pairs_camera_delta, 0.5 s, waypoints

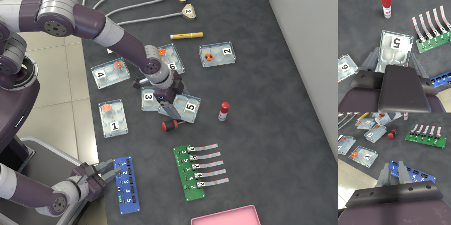R -168 165 1189, 59 -29 75, 71 63 -32, 24. L 35 -27 1279, 40 53 74, -32 84 -43, 79. Camera 2027, 1 -45 -89

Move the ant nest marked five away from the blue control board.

R: position x=+0 y=+0 z=+0 | L: position x=+110 y=-81 z=+58 rotation rx=+0.6 ry=-5.8 rz=-11.7 grip=-11
